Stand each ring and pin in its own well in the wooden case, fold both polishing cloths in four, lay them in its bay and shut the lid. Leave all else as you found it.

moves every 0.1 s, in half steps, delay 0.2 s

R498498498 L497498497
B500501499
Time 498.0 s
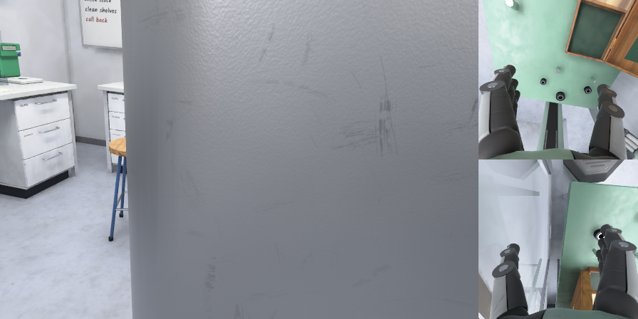C519 R612572405500600500400500507126t500425645i523574647m500574647r477574647e583545324 L534546471500600499600500493126t500576645i523426647m500426647r477426647e495506392

B499505497
B498511493
B497516489
B496521485
B495527482
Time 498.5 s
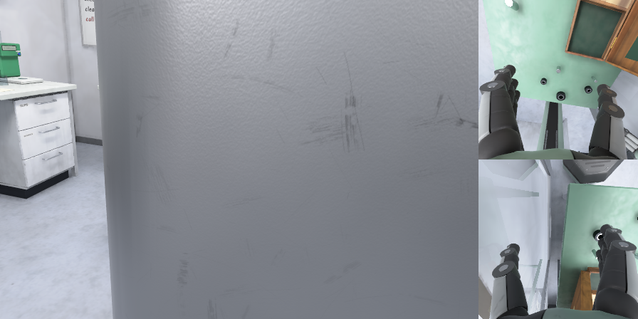C519 R611572404500600500400500508126t500425645i523574647m500574647r477574647e581545324 L534546471499600499600501491126t500576645i523426647m500426647r477426647e494506392

B494532479
B494536476
B493540473
B493545470
B492549467
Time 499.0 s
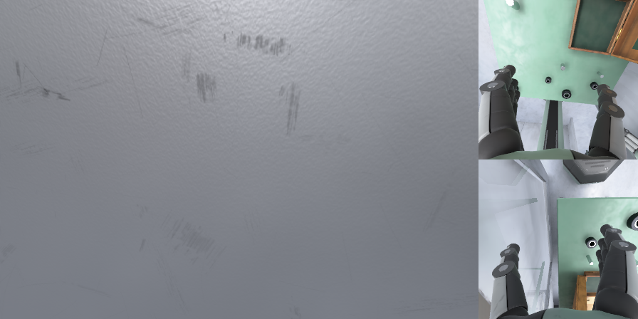C519 R601572395500600500401500516126t500425645i523574647m500574647r477574647e567545318 L529546468499600499599500484126t500576645i523426647m500426647r477426647e485506392

B491553464
B491556463
B491560460
B490563458
B490565456
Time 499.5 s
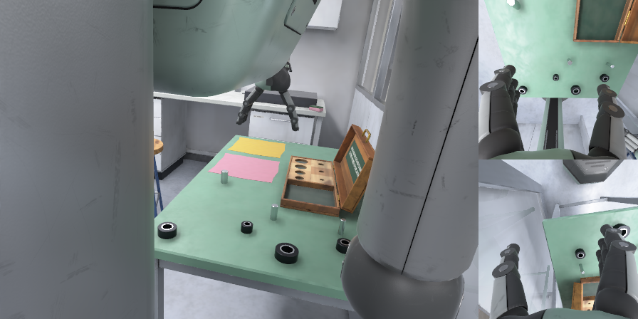C519 R584572382500600500404500529126t500425645i523574647m500574647r477574647e541545310 L522546463499600499596500471126t500576645i523426647m500426647r477426647e469506394

B490568455
B489569454
B489571452
B489572451
B489574451
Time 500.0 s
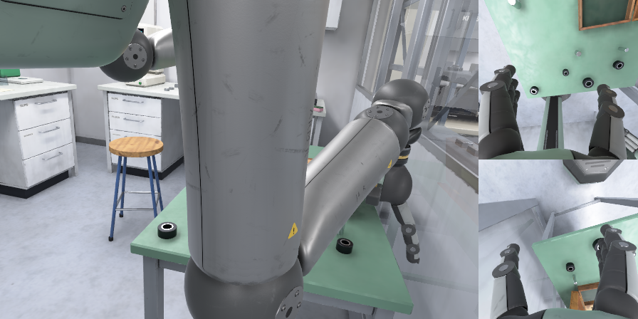C519 R559572368500600500410500544126t500425645i523574647m500574647r477574647e505545305 L512546460499600499589500455126t500576645i523426647m500426647r477426647e448506400

B489574450
B489574450
B489574450
B489572452
B490571453
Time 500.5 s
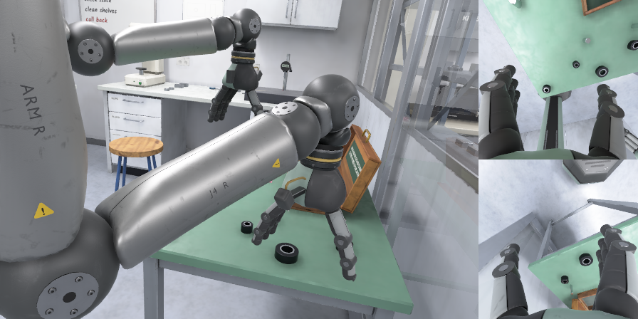C519 R530572359500600500420500561126t500425645i523574647m500574647r477574647e465545307 L501546457499600500579500439126t500576645i523426647m500426647r477426647e427506411

B489571453
B490568454
B490565456
B490563458
B490560460
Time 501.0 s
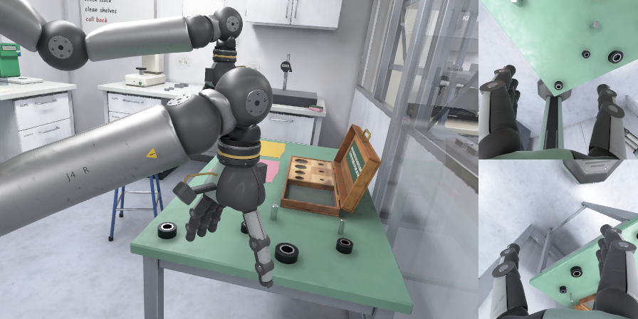C519 R501572355500600500432500574126t500425645i523574647m500574647r477574647e428545316 L490546457499600500567500426126t500576645i523426647m500426647r477426647e409506425

B491557462
B492553464
B492549467
B492545470
B493541472
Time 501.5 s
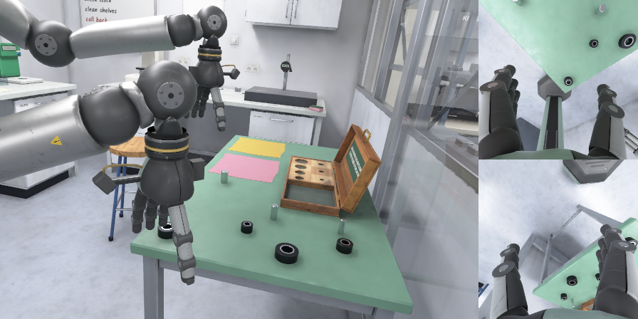C519 R477572356500600500444500583126t500425645i523574647m500574647r477574647e398545328 L481546459499600500556500417126t500576645i523426647m500426647r477426647e396506439

B494536475
B495531479
B495527482
B496522485
B497516489
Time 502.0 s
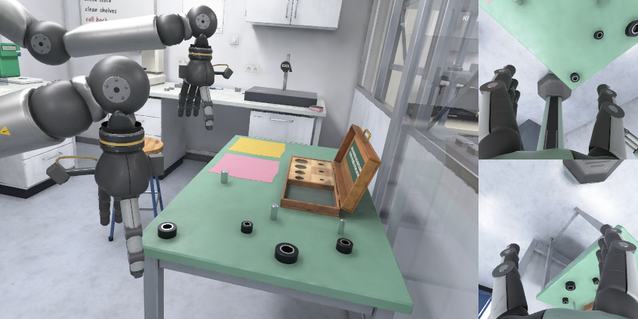C519 R462572359500600500452500588126t500425645i523574647m500574647r477574647e380545339 L475546460499600500548500412126t500576645i523426647m500426647r477426647e388506449

B498511493
B499506496
hold
hold
hold
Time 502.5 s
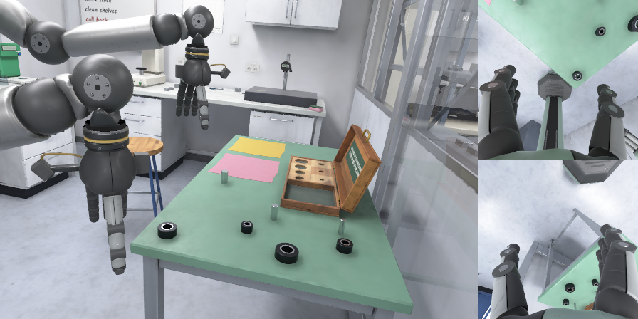C519 R457572360500600500455500589126t500425645i523574647m500574647r477574647e373545343 L474546461499600500545500411126t500576645i523426647m500426647r477426647e386506453

hold
hold
hold
Ri500502499r500502499
Ri500510496r500510496
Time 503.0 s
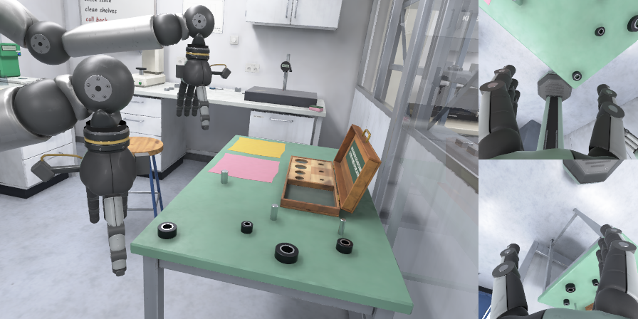C519 R457572359500600500455500589126t500425645i523574647m500574647r477574647e373545343 L474546460499600500545500411126t500576645i523426647m500426647r477426647e386506453

Ri500517491r500517491
Ri500516492r500516492
Ri500516490r500516490
Ri500513491r500513491
Ri500507494r500507494
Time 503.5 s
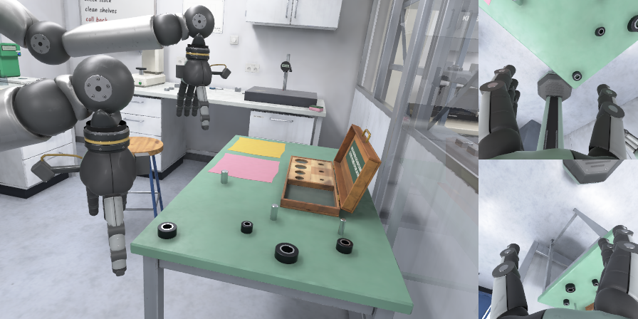C519 R457572359500600500455500589126t500425645i523591639m500574647r477591639e373545343 L474546460499600500545500411126t500576645i523426647m500426647r477426647e386506453

Ri500504496r500504496
Ri500504496r500504496
Ri500503498r500503498
Ri500502498r500502498 L498496500502504500500
Ri500504496r500504496 L502492500505508497500
Ri500504496r500504496 L504486501507514496500
L508484500511520495500
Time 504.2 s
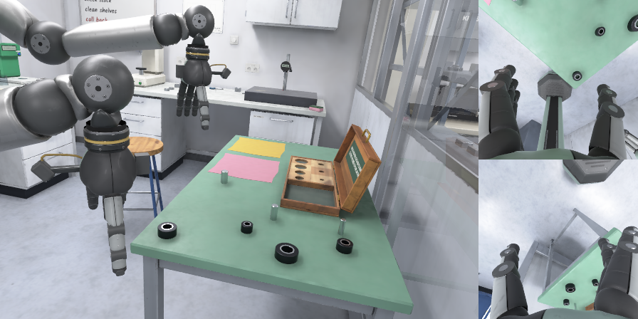C519 R457572359500600500455500589126t500424645i523599633m500574647r477599633e373545343 L474546460499600500544501410126t500576645i523426647m500426647r477426647e386506453

L512478497515526495500
L513476495519532494500
L517472494523538495500
L521468491525544494500
L522466487530548495500
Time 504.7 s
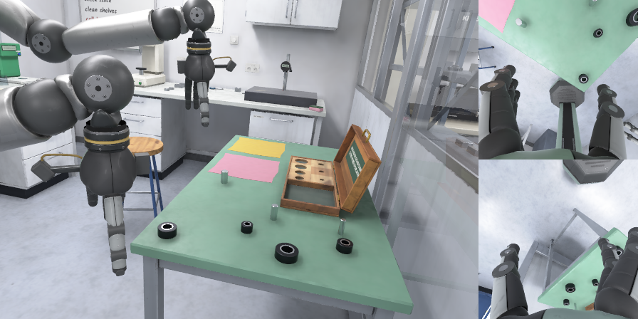C519 R457572359500600500455500589126t500424645i523602629m500574647r477602629e373545343 L478542460505599512525511404126t500576645i523426647m500426647r477426647e387505454

L521466485534552498500
L522466481537558500500
L521466477542562503500
L520470471544564506500
L519472465549568510500e506488509
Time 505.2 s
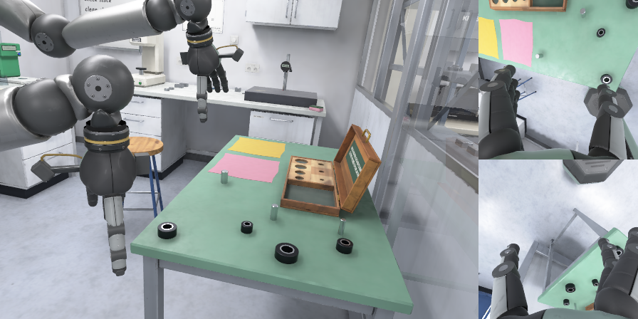C519 R457572359500600500455500589126t500424645i523602629m500574647r477602629e373545343 L485533457519592535480539410126t500576645i523426647m500426647r477426647e388501455

L516478462554570513500e505488511
L512486461557570518500e505488511
L509494457561572523500e504486509
L503506458566570528500e505488511
L498516462571568531500
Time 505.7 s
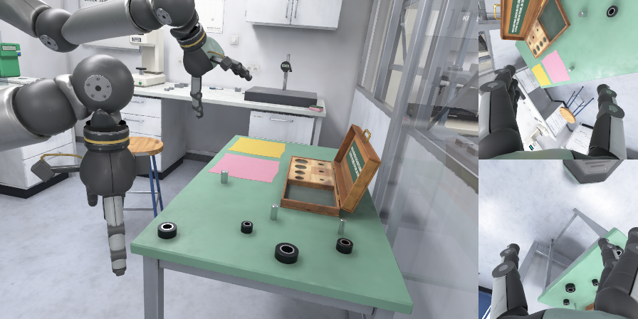C519 R457572359500600500455500589126t500424645i523602629m500574647r477602629e373545343 L491526448540572557431565467126t500576645i523426647m500426647r477426647e390498458

L498524464573570535500
L506524470576578538500
L521520477579590540500e506462544
L532514487575594541500e505450558
L527512494566590541500e502444563
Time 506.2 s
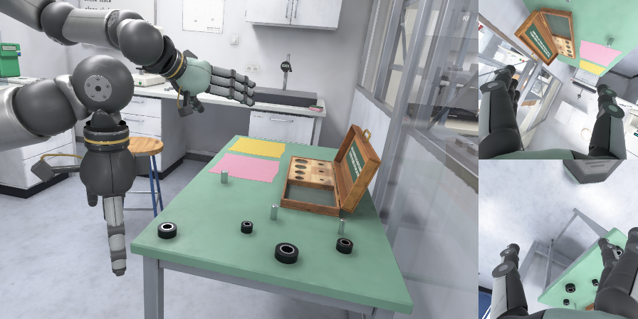C519 R457572359500600500455500589126t500424645i523602629m500574647r477602629e373545343 L493530437564547561424531557126t500576645i523426647m500426647r477426647e391493463

L513516501558584540500e499438560
L496524511556578541500e495434562
L480532521554574541500
L462538533553570544500
L449538548549566546500
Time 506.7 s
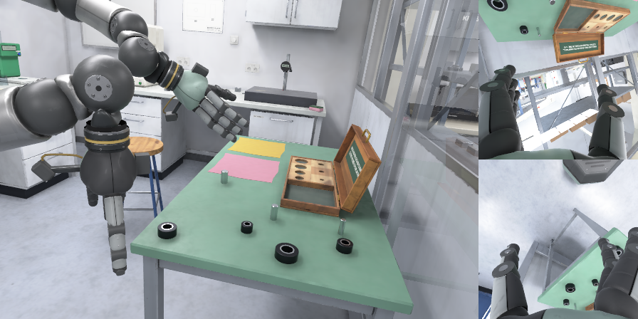C519 R457572360500600500455500589126t500424645i523602629m500574647r477602629e373545343 L499536435584548526494462592126t500576645i523426647m500426647r477426647e391478479

L440536561545562545500e485428544
L430532571541558546500e485428536
L423526577537552545500e482436531
L415520578530548544500e478442530
L412512581526544543500e477442526
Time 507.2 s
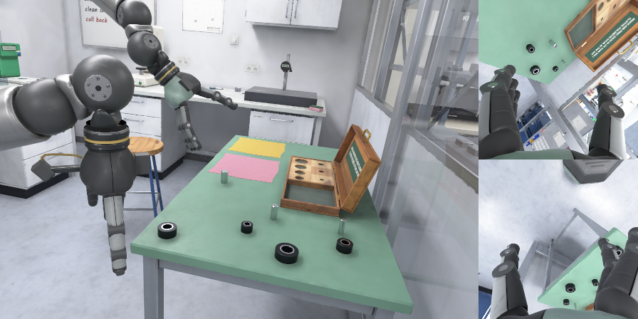C519 R457572360500600500455500589126t500424645i523602629m500574647r477602629e373545343 L485547449567574505562440550126t500576645i523426647m500426647r477426647e387459492

L409508580519538541500e480446519
L410498575515534540500e477448517
L413492569510530537500e479458515
L417490559507524533500e480464513
L422486554505520532500e482468510
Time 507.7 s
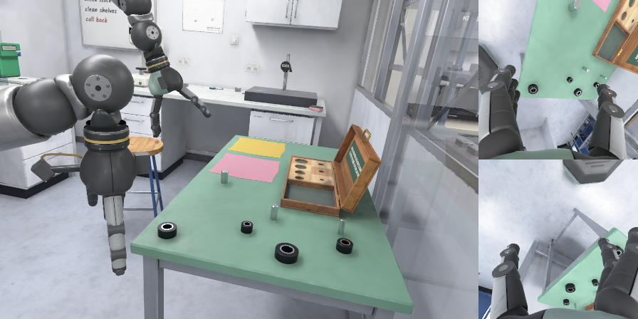C519 R457572360500600500455500589126t500424645i523602629m500574647r477602629e373545343 L461551470536593503593464506126t500576645i523426647m500426647r477426647e380443500

L430484544502518528500e483472508
L436484537499516523500e485474505
L445486531498512519500
L456486524498508517500
L467488516499506513500
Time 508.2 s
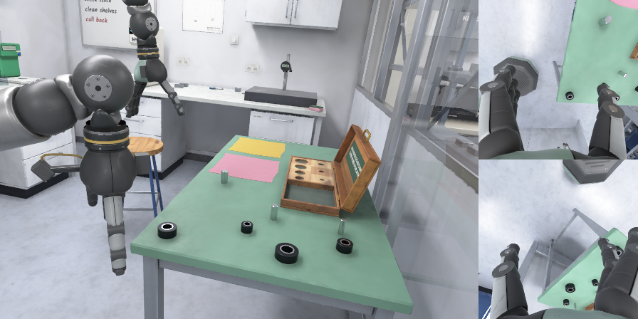C519 R457572360500600500455500589126t500424645i523602629m500574647r477602629e373545343 L441548484510599502599490486126t500576645i523426647m500426647r477426647e374434504

L476492512500504508500
L485494505
hold
L498498498500500500500
hold
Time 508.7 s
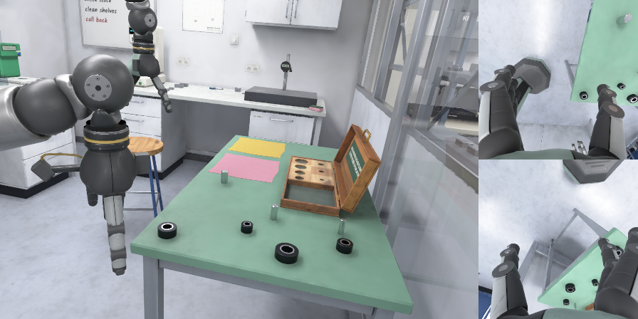C519 R457572360500600500455500589126t500424645i523602629m500574647r477602629e373545343 L433545489500600500598500481126t500576645i523426647m500426647r477426647e371431505

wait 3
L496498499
hold
hold
L498498498
R500498500
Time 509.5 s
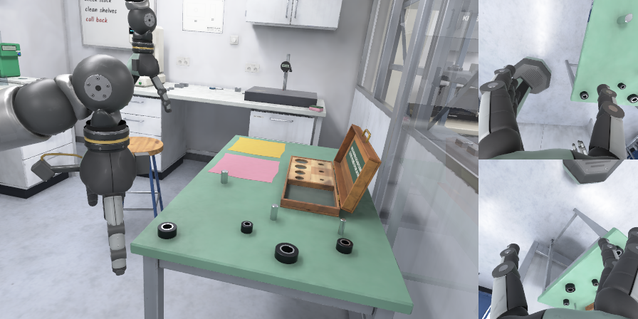C519 R457572360500600500455500589126t500424645i523602629m500574647r477602629e373545343 L432545489500600500598500481126t500576645i523426647m500426647r477426647e371431505

R504496499500498498500
R513494501497496495500
R521492503493492489500
R531490503493490485500
R540486505492488483500
R547482510491484479500
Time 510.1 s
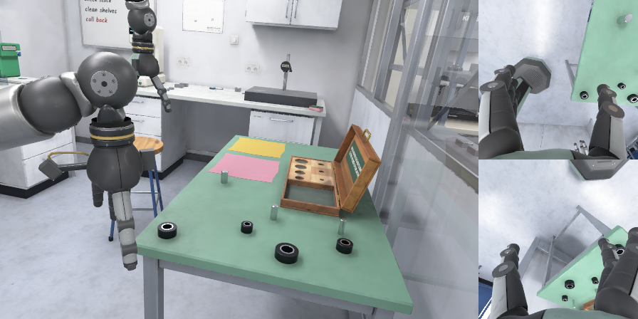C519 R461571360506600497451506587126t500424645i523602629m500574647r477602629e375545341 L432545488500600500598500481126t500576645i523426647m500426647r477426647e371431505

R552480515488480476500
R558478520488478474500
R561476523488474472500
R561476527487472470500
R558476532487468470500
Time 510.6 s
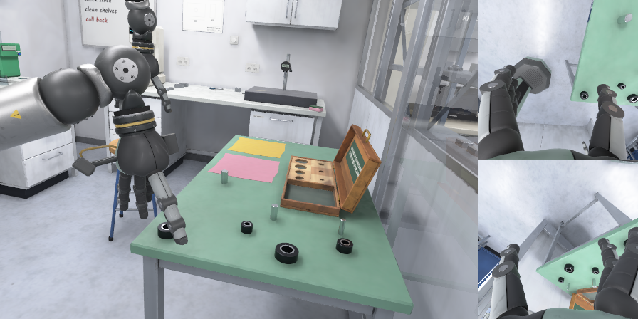C519 R476566364527596490440526576126t500424645i523602629m500574647r477602629e383544334 L432545488500600500598500481126t500576645i523426647m500426647r477426647e371431505

R555478537487464470500
R550482540485462471500
R541488538488462474500
R534494535488462476500
R525500531491462479500e553452443
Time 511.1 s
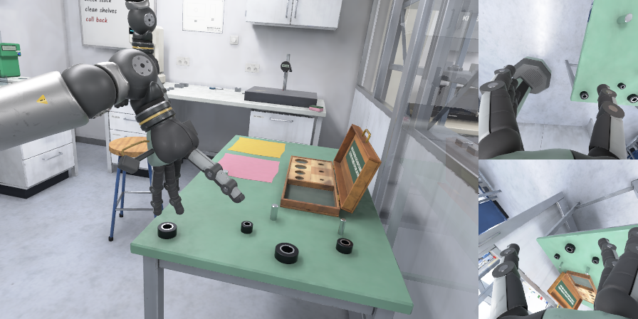C519 R492561374555583490430552549126t500424645i523602629m500574647r477602629e396538320 L432545488500600500598500481126t500576645i523426647m500426647r477426647e371431505

R519506520492464483500e552446441
R512510510495466487500e546442439
R506514499498470490500e539436438
R499516486499474496500e536430439
R492522471500476500500e531424438
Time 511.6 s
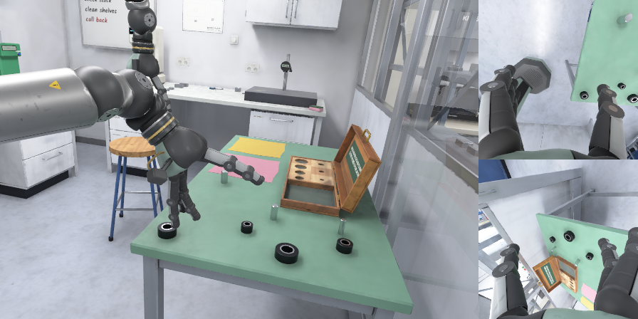C519 R498563380569572505429567521126t500424645i523602629m500574647r477602629e409524303 L432545488500600500598500481126t500576645i523426647m500426647r477426647e371431505

R486526454501480504500e527418439 L496498501
R480528439500484508500e520416440
R476530421499488513500e514412444
R469532405498494519500e507410447
R463530387497498521500e499406451
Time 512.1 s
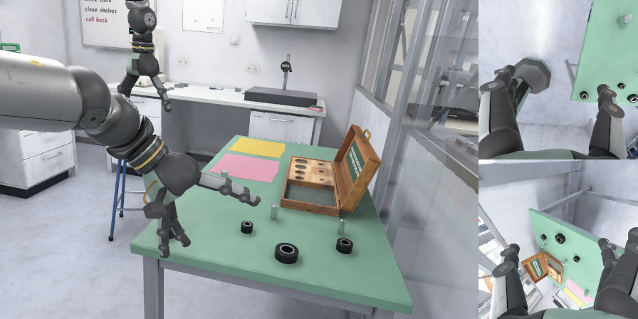C519 R496570368565574517424565507126t500424645i523602629m500574647r477602629e417502285 L432545488500600500598500481126t500576645i523426647m500426647r477426647e371430505

R458526376497502523500e492406455
R450522366497508525500e484408456
R442514359498514527500e477412462
R437506354496518530500
R431496354496522528500
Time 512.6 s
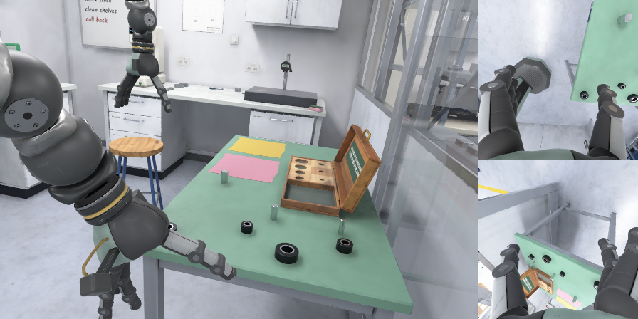C519 R484578335548587513412548509126t500424645i523602629m500574647r477602629e415476271 L432545488500600500598500481126t500576645i523426647m500426647r477426647e371431505

R423490355498526527500e461420474
R416484363500528527500e456428477
R414476372499530525500e453434482
R412472380499532523500e452436486
R408472391501532522500e453442490
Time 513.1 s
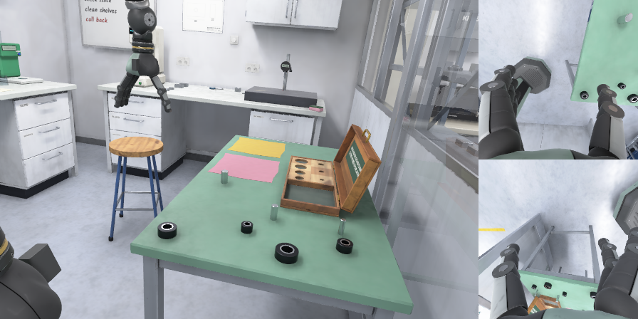C519 R464576296527596504408524529126t500424645i523602629m500574647r477602629e405453263 L432545488500600500598500481126t500576645i523426647m500426647r477426647e371431505

R413466405502532520500e456448494
R413466415502532518500e454450496
R418468428502530516500e456460497
R423468439503530514500e459464499
R429472450503528512500e466468502
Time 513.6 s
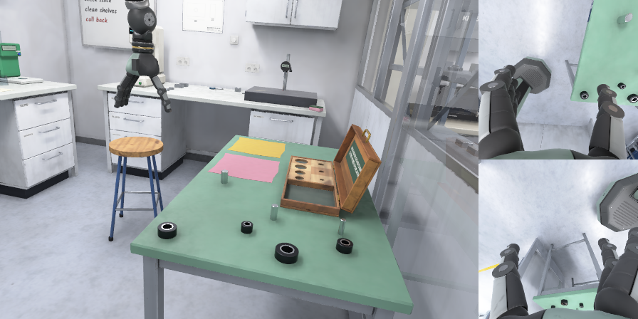C519 R440569269509600500418507557126t500424645i523602629m500574647r477602629e391436261 L432545488500600500598500481126t500576645i523426647m500426647r477426647e371431505

R438476462502524510500e470474503
R446478471502520508500e472480502
R456480477501516506500
R466484483503512503500
R475490489503508503500
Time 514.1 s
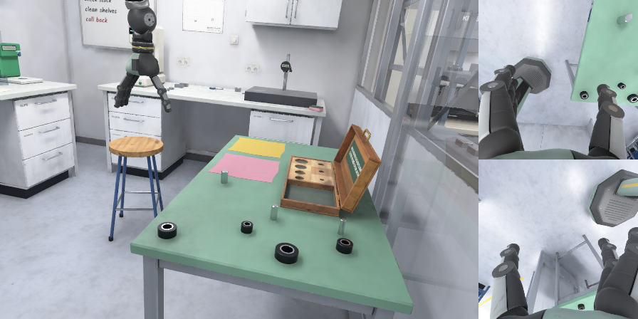C519 R423562258500600502433499574126t500424645i523602629m500574647r477602629e381428261 L432545488500600500598500481126t500576645i523426647m500426647r477426647e371431505

R486494493500504502500
hold
R496498501
hold
hold
hold
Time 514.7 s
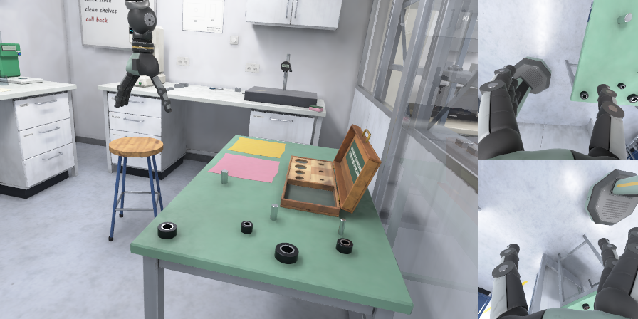C519 R419561255498600503437496578126t500424645i523602629m500574647r477602629e378425262 L432545488500600500598500481126t500576645i523426647m500426647r477426647e371431505

hold
R496496501
R494496501
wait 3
B501501500
B504504499
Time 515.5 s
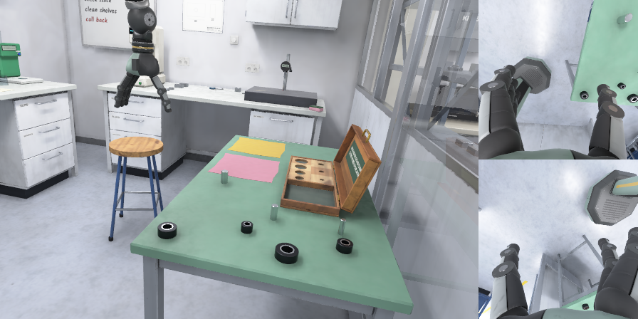C519 R418560255498600503437497577126t500424645i523602629m500574647r477602629e378425262 L432545488500600500598500481126t500576645i523426647m500426647r477426647e371431505

B507508497
B511512496
B515516495
B519520493
B523523492
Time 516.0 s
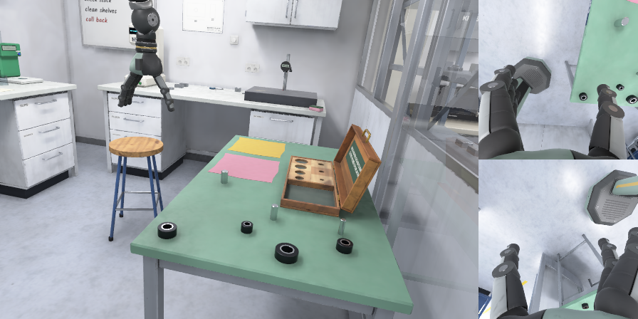C519 R418561259498600503438496578126t500424645i523602629m500574647r477602629e378425265 L434545492500600500598500480126t500576645i523426647m500426647r477426647e373431509

B526527491
B529530490
B532533489
B535536488
B537539487
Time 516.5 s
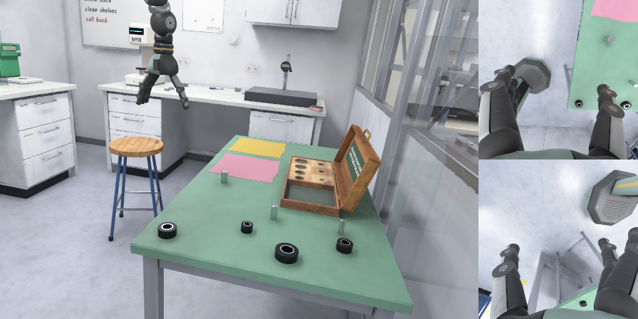C519 R420560275498600503440496580126t500424645i523602629m500574647r477602629e380425281 L444545507500600500597500477126t500576645i523426647m500426647r477426647e382431525

B540542486
B543545485
B545546485
R498498502 B547548484
B548550483
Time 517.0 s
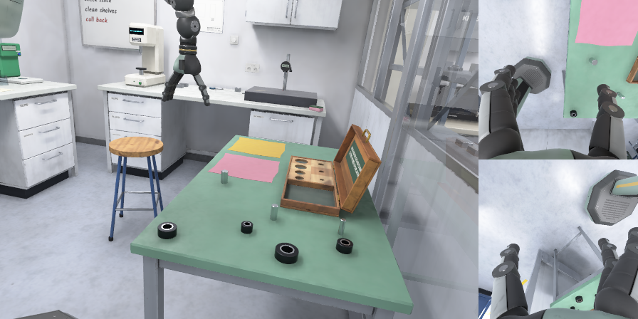C519 R424560300498600503444496583126t500424645i523602629m500574647r477602629e383425307 L460545531500600500596500472126t500576645i523426647m500426647r477426647e398431550

B549551483
B550552483
B551553482
B552553482
B552553482
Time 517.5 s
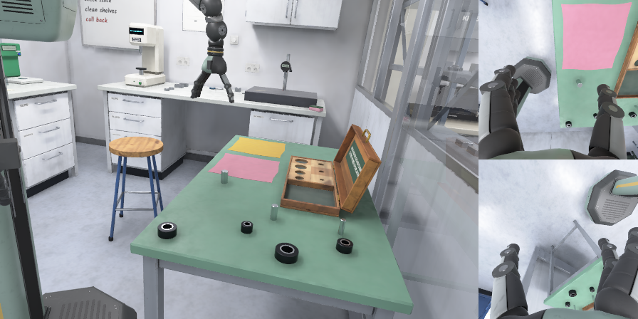C519 R430560330498600503450496586126t500424645i523602629m500574647r477602629e390425339 L481545558500600500594500466126t500576645i523426647m500426647r477426647e421431581

B552554482
B552554482
B551552483
B550551483
B549551483
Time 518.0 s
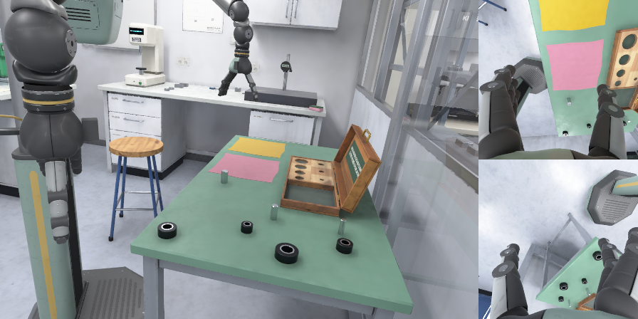C519 R439560362498600503456497590126t500424645i523602629m500574647r477602629e400425373 L505545585500600500591500459126t500576645i523426647m500426647r477426647e446431612

B547549484
B545546485
B544545485
B541542485
B539540486
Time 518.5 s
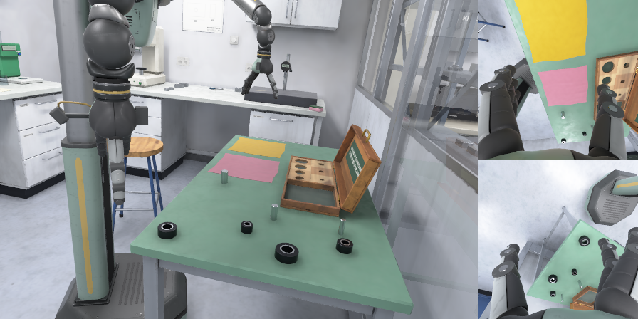C519 R449560390499600503461497592126t500424645i523602629m500574647r477602629e411425404 L528545609500600500589500454126t500576645i523426647m500426647r477426647e472431640

B536538487
B533535489
B530531490
B527528491
B523525492
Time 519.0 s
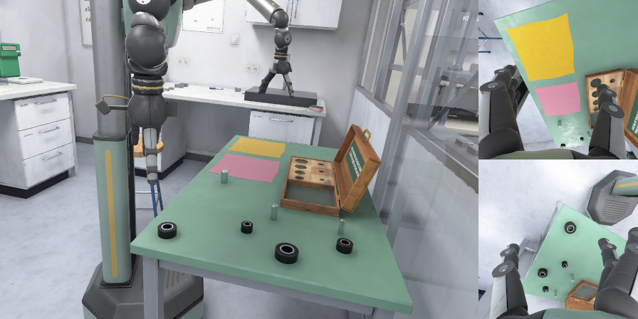C519 R458560411499600503466497594126t500424645i523602629m500574647r477602629e420425428 L548545626500600500586500450126t500576645i523426647m500426647r477426647e494431661

B520521493
B516517494
B513513495
B509509497
B506506498
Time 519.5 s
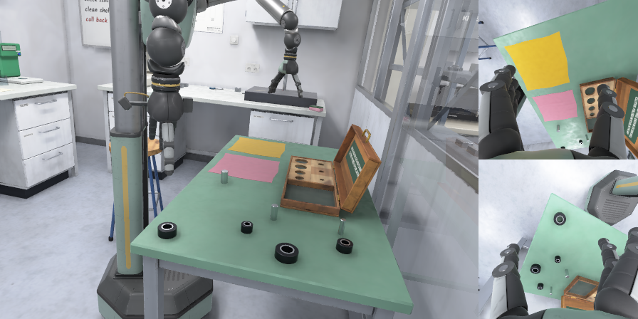C519 R463560423499600503469497595126t500424645i523602629m500574647r477602629e427425442 L559545636500600500585500447126t500576645i523426647m500426647r477426647e507431672

hold
hold
hold
hold
hold
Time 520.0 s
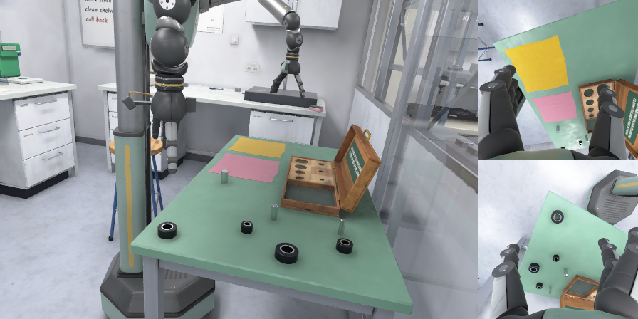C519 R464560425499600503469496595126t500424645i523602629m500574647r477602629e428425445 L561545637500600500585500447126t500576645i523426647m500426647r477426647e510431675

hold
R498500502 L498502502
R496510501e502514500 L497510503e502514498
R496526501e502530500 L496526501e502530498
R498540502e502544498 L496540501e502542498
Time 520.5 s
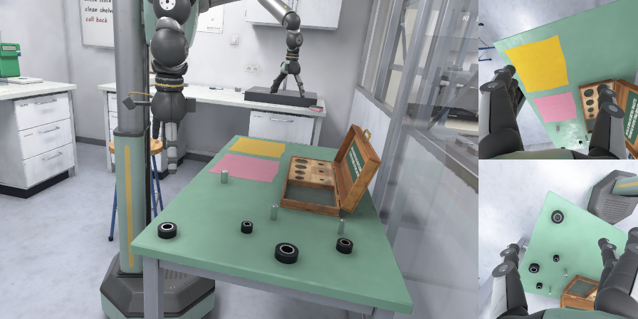C519 R464561425499600503469497595126t500424645i523602629m500574647r477602629e428425445 L561546637500600500585500447126t500576645i523426647m500426647r477426647e510431675

R498550502e505550495 L498550500e505550497
R498546500e505546497 L498546502e503546497
R498540500e504544499 L498542502e502542498
R498538502e500542500 L498540502e502542498
R497534503e500540500 L497534503e500540498
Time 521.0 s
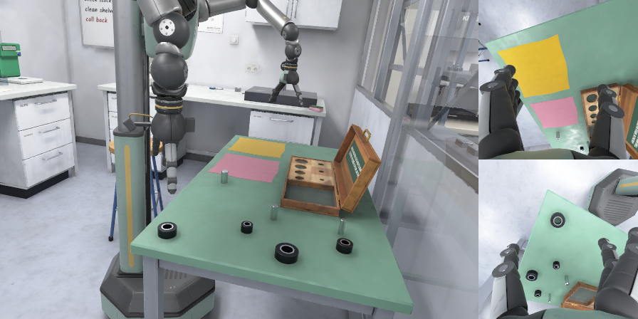C519 R464573425499600503469496595126t500424645i523602629m500574647r477602629e429436445 L561558637500600500585500447126t500576645i523426647m500426647r477426647e511442675

R496522501e497530505 L496522501e498530498
hold
L498498502
hold
hold
